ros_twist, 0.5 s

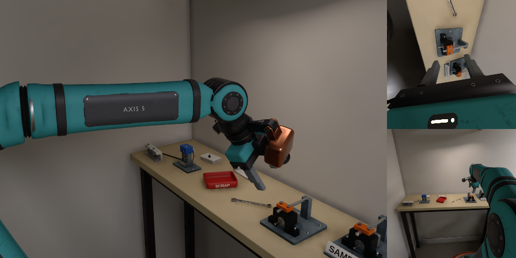R 290 -386 160, 25 -46 -85, 76 -45 47, 60. Camera -504 -324 526, 94 13 -31, 13 -99 -1

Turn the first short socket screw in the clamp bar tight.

finished: true
